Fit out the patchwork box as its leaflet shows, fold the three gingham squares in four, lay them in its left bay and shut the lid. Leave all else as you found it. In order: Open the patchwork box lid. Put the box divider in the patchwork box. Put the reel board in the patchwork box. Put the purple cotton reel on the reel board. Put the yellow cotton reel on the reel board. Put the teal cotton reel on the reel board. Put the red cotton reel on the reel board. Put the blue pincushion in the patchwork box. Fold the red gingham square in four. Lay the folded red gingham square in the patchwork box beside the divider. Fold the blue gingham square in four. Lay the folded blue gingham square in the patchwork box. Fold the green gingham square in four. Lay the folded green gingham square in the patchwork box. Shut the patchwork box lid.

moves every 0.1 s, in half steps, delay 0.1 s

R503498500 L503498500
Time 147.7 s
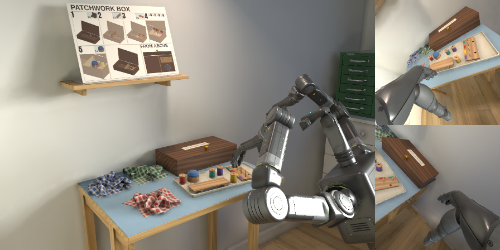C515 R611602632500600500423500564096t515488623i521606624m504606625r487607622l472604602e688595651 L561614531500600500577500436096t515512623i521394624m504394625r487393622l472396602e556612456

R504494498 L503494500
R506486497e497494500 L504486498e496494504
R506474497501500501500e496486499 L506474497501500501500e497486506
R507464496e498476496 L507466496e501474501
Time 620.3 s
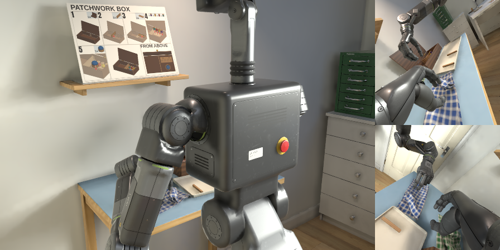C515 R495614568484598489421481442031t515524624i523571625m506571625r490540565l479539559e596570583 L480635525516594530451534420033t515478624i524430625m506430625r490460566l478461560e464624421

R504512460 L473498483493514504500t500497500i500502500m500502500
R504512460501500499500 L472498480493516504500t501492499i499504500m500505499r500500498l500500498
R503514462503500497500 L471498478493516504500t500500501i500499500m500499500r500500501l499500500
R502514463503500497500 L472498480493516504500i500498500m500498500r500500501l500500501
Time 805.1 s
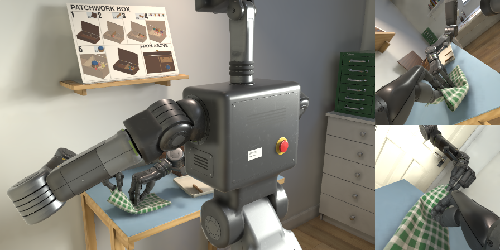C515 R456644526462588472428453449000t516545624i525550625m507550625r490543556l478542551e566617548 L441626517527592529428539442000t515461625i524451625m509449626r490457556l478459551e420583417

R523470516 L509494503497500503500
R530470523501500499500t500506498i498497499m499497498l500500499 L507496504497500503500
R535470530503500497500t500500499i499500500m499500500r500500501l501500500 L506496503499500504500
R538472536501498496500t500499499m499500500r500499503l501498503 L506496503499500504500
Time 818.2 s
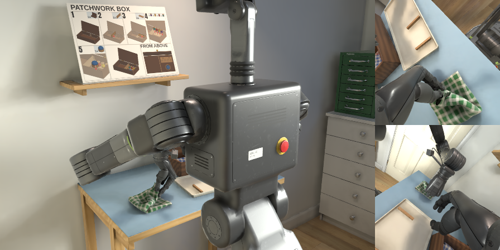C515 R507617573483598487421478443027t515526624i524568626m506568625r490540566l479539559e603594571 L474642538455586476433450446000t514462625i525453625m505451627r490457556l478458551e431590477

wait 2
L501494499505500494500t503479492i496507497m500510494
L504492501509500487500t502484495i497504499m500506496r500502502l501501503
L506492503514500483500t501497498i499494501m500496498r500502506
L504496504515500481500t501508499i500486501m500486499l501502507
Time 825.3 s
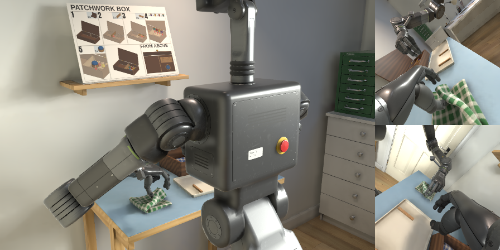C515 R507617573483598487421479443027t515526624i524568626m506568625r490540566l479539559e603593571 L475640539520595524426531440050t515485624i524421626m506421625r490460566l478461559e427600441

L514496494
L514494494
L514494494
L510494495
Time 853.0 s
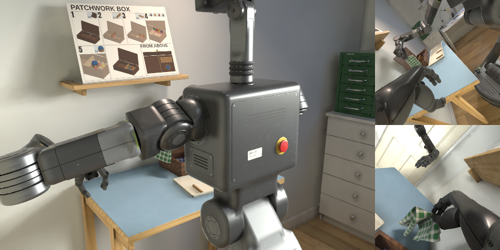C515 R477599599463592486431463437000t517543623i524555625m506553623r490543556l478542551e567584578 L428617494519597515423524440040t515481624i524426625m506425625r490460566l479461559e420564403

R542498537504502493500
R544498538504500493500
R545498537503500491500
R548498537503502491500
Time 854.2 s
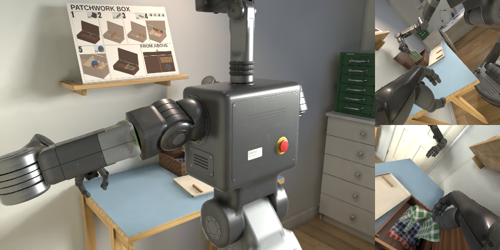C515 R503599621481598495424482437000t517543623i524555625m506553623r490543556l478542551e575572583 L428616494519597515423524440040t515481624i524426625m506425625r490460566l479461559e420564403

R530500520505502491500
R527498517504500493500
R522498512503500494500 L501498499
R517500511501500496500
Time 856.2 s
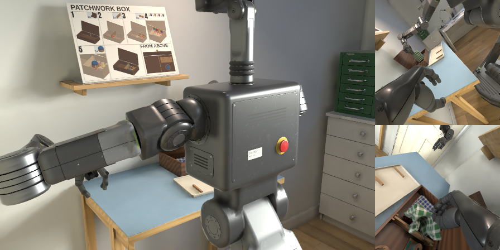C515 R513609628488599499423490437000t517543623i524555625m506553623r490543556l478542551e576572583 L428617494519597515423524440040t515481624i524426625m506425625r490460566l479461559e420564403

R494512492
hold
hold
hold
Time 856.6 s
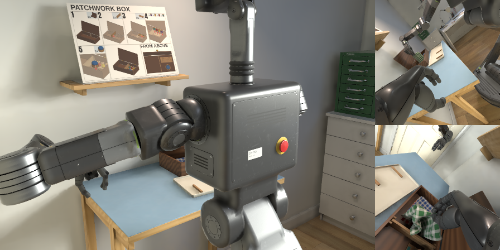C515 R511612626485599497423487437000t517543623i524555625m506553623r490543556l478542551e576575582 L428617494519597515423524440040t515481624i524426625m506425625r490460566l479461559e420564403

R494506495499498504500
R488516489497498506500
R485522486496500507500
R487520488496500507500
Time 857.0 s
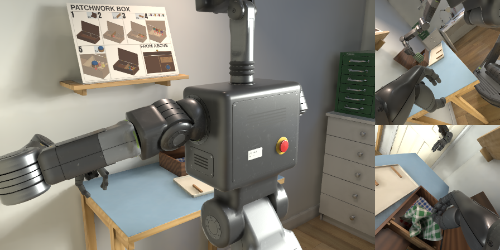C515 R510613625483599497424485437000t517543623i524555625m506553623r490543556l478542551e575576582 L428617494519597515423524440040t515481624i524426625m506425625r490460566l479461559e420564403

R487520488499500507500
R487520488499500507500
R487518488497500506500
R490514490497498506500
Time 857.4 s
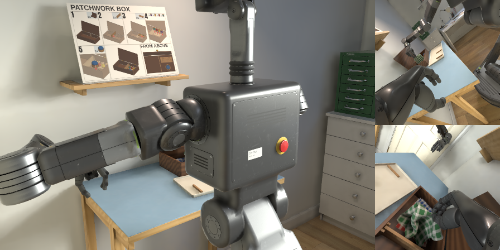C515 R506619623478597495425479437000t517543623i524555625m506553623r490543556l478542551e575580580 L428617494519597515423524440040t515481624i524426625m506425625r490460566l479461559e420564403

R493508493
R496504496
R500500497499500501500
hold
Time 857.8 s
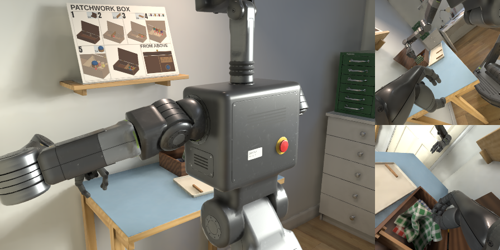C515 R504621621476597493426477437000t517543623i524555625m506553623r490543556l478542551e573581580 L428617494519597515423524440040t515481624i524426625m506425625r490460566l479461559e420564403

hold
hold
R501498499
R497500497
R496502496
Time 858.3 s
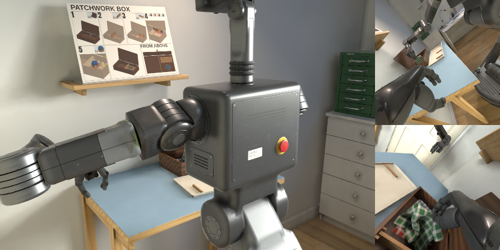C515 R504621621475597493426476437000t517543623i524555625m506553623r490543556l478542551e573581580 L428617494519597515423524440040t515481624i524426625m506425625r490460566l479461559e420564403

R493504493500500503500
R493506490499500504500
R491508489499500504500
R490510490499500504500
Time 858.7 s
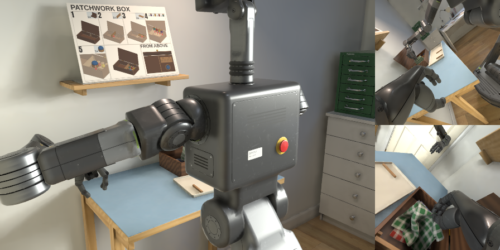C515 R501623619473596492427474437000t517543623i524555625m506553623r490543556l478542551e573582579 L428617494519597515423524440040t515481624i524426625m506425625r490460566l479461559e420564403

R488512489499500504500
R488512489499500504500
R490512490
R490512490499500504500
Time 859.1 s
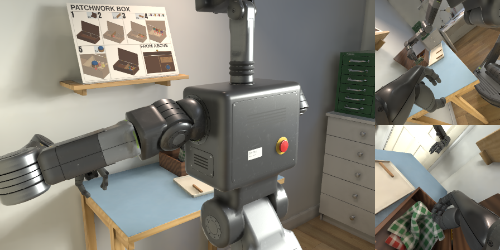C515 R498625617471595491427472437000t517543623i524555625m506553623r490543556l478542551e572585578 L428617494519597515423524440040t515481624i524426625m506425625r490460566l479461559e420564403

R490512490497498506500
R491512492497498506500
R491512492499500504500
R491514492499500504500
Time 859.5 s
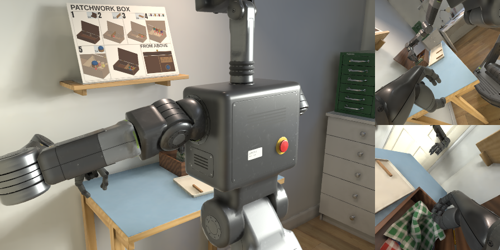C515 R496628615468594489429469437000t517543623i524555625m506553623r490543556l478542551e570586577 L428617494519597515423524440040t515481624i524426625m506425625r490460566l479461559e420564403

R491514492497500506500
R491514492497500506500
R493516493499500504500
R494516495499498504500
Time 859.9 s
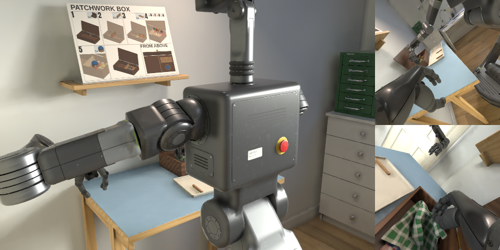C515 R494631614465593488430465438000t517543623i524555625m506553623r490543556l478542551e568588576 L428617494519597515423524440040t515481624i524426625m506425625r490460566l479461559e420564403

R494516495497498503500
R496514496497500503500
R497512497
R499506499499500501500
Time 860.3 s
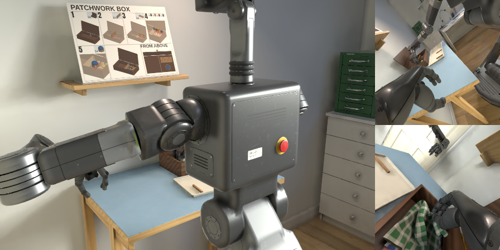C515 R492635613463592486431463438000t517543623i524555625m506553623r490543556l478542551e565588575 L428617494519597515423524440040t515481624i524426625m506425625r490460566l479461559e420564403

R500502500
R503500500
hold
hold
R503502500
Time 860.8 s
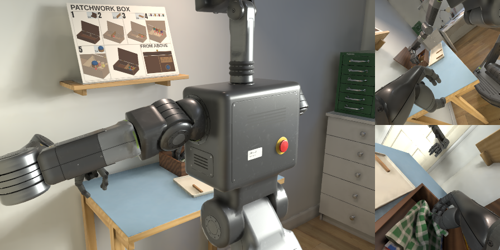C515 R491636613462591486431462438000t517543623i524555625m506553623r490543556l478542551e564588575 L428617494519597515423524440040t515481624i524426625m506425625r490460566l479461559e420564403

R503506500
R503502500t500507497i499495497m500499499r500499502l500499501
R504498501t499499500i499500499m500503501r500499504l501499503
R506494503t498488502i500508500m501511502r500496507l501498507
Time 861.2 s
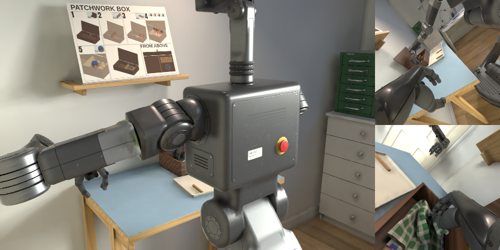C515 R492637613462592486431462438000t517543623i524555625m506553623r490543556l478542551e563588575 L428617494519597515423524440040t515481624i524426625m506425625r490460566l479461559e420564403

R506494503t498491502i500504501m501506502r500498508l500499504
R506494503t499487501i500508500m501509501l500499502
Rt500493500i500505500m500505500l500500502
hold
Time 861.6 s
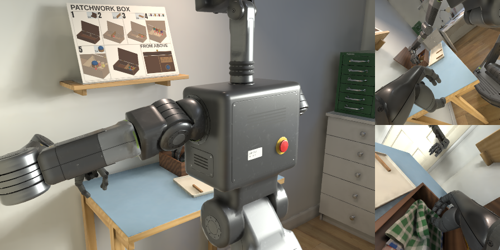C515 R492637613462592486431462438014t515533624i524561626m507561625r490540565l478540556e564587575 L428617494519597515423524440040t515481624i524426625m506425625r490460566l479461559e420564403

Rr500500501
Rl500500501
R504496498
R504492498
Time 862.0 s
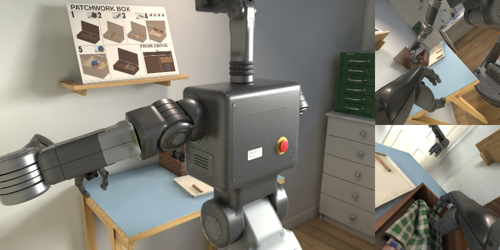C515 R492637613462592486431462438022t515528624i524565625m506566625r490540566l478540558e564587575 L428617494519597515423524440040t515481624i524426625m506425625r490460566l479461559e420564403

R504488498l501500501
R503478500
R504472498l501499501e519498506
R503468497
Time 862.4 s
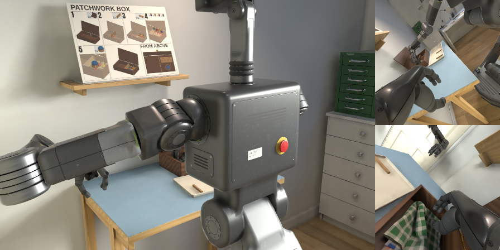C515 R493634613462592486431462438022t515528624i524565625m506566625r490540566l479540559e565588575 L428617494519597515423524440040t515481624i524426625m506425625r490460566l479461559e420564403

R503468497t500497500i500503500m500503500
R503466497501500499500t500491500i500509500m500509500
R504468496503502494500
R503468494504504493500
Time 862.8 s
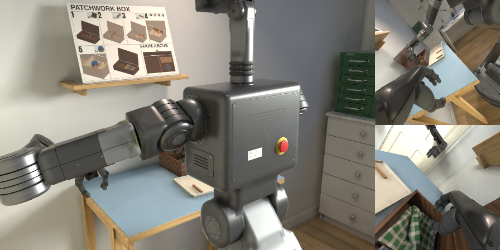C515 R493627613463592487431463438033t515523624i524571625m506571625r490540566l479539560e569587576 L428617494519597515423524440040t515481624i524426625m506425625r490460566l479461559e420565403

R501470496504504493500
R503476497504502493500
R503482497
R501490499501500499500
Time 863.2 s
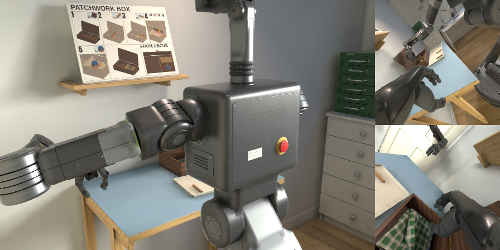C515 R493622613468594490428469438040t515519624i524574625m506574625r490540566l479539560e572587577 L428617494519597515423524440040t515481624i524426625m506425625r490460566l479461559e420565403

hold
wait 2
R501500501500502500500t500495500i500505500m500505500
R503500506
R505502513499504501500
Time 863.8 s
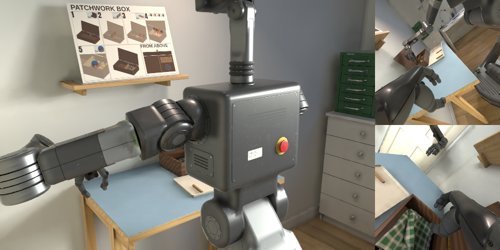C515 R493621613469594491427470439042t515518624i524575625m506575625r490540566l479539560e573587577 L428617494519597515423524440040t515481624i524426625m506425625r490460566l479461559e420565403

R506506517497506503500
R505510521497508503500
R505512521499510501500
R505512521500510503500
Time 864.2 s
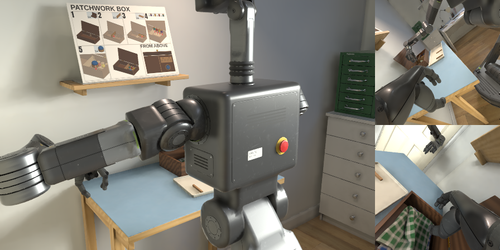C515 R493623616467594490425468442050t515515624i524579625m506579625r490540566l479539560e571586577 L428617494519597515423524440040t515481624i524426625m506425625r490460566l479461559e420565403

R506514520500510503500
R506514517499510504500
R506516514497510503500
R507516512499508501500
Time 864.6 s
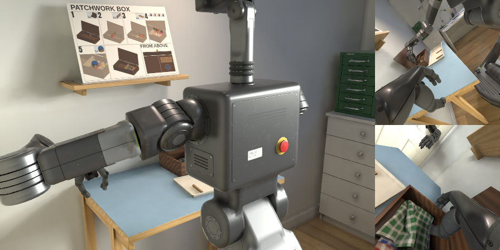C515 R494626620465593492422466448050t515515624i524579625m506579625r490540566l479539560e571586577 L428617494519597515423524440040t515481624i524426625m506425625r490460566l479461559e420565403

R507518510500506503500
R507518507500504503500
R506522505
R504522504
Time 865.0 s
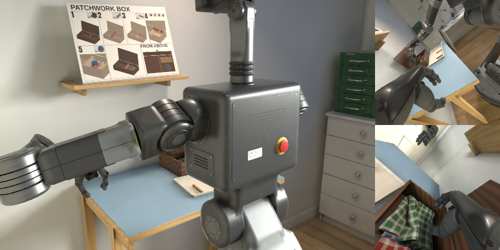C515 R495630622463593493420464452050t515515624i524579625m506579625r490540566l479539560e571587577 L428617494519597515423524440040t515481624i524426625m506425625r490460566l479461559e420565403

R506522503
R506520503
R504516501
R503510500
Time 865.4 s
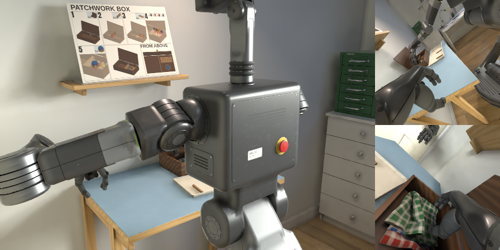C515 R496635623463592493420464452050t515514624i524579625m506579625r490540566l479539560e568587576 L428617494519597515423524440040t515481624i524426625m506425625r490460566l479461559e420565403

R503506500
hold
hold
hold
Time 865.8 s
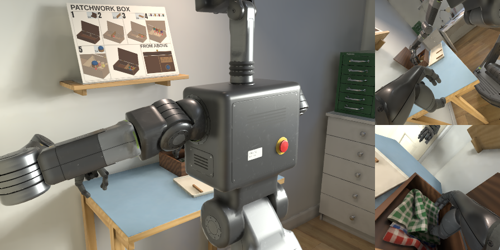C515 R496637624463593493420464452050t515514624i524579625m506579625r490540566l479539560e567587576 L428617494519597515423524440040t515481624i524426625m506425625r490460566l479461559e420565403

R504498496
R505498494
R508498494
R510498493
R512500490
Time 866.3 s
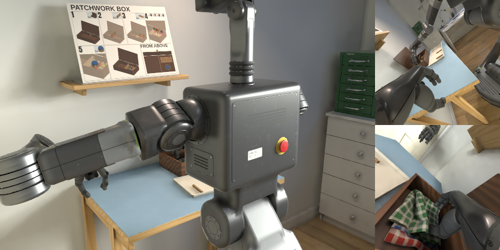C515 R496637623463593493420464452050t515514624i524579625m506579625r490540566l479539560e569588576 L428617494519597515423524440040t515481624i524426625m506425625r490460566l479461559e420565403

R512498487
R512498487
R512496487
R511498488
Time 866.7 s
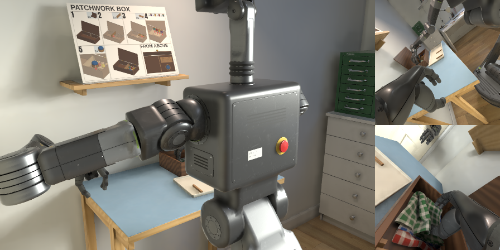C515 R498637620463593493420464452050t515514624i524579625m506579625r490540566l479539560e574592575 L428617494519597515423524440040t515481624i524426625m506425625r490460566l479461559e420565403

R511496488
R511496488e524504498
R512494490e525504499
R512496490
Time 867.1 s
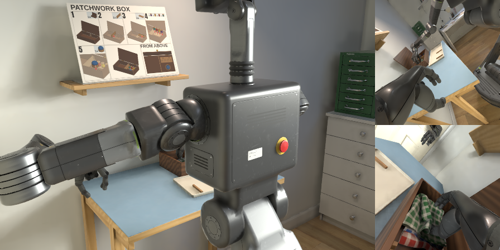C515 R500637618463593493420464452050t515514624i524579625m506579625r490540566l479539560e579594574 L428617494519597515423524440040t515481624i524426625m506425625r490460566l479461559e420564403

R511496491
R507494493500500500500
R505496494
hold
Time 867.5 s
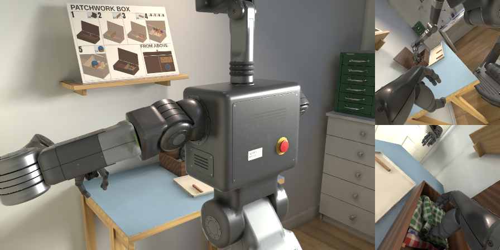C515 R502636616463593493420464452050t515514624i524579625m506579625r490540566l479539560e582595573 L428617494519597515423524440040t515481624i524426625m506425625r490460566l479461559e420565403

hold
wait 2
R503496497
R505496494
R505494491
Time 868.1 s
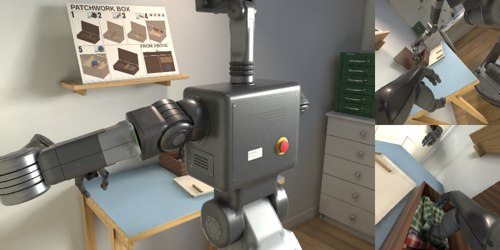C515 R502636616463593493420464452050t515514624i524579625m506579625r490540566l479539560e583595573 L428617494519597515423524440040t515481624i524426625m506425625r490460566l479461559e420565403

R507494490
R508494488
R509498487
R509498487
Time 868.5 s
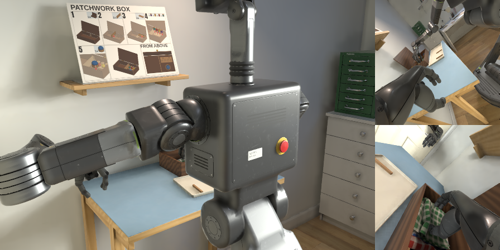C515 R504635614463593493420464452050t515514624i524579625m506579625r490540566l479539560e586596572 L428617494519597515423524440040t515481624i524426625m506425625r490460566l479461559e420565403

R508498486
R508498486
R507498487
R508500488
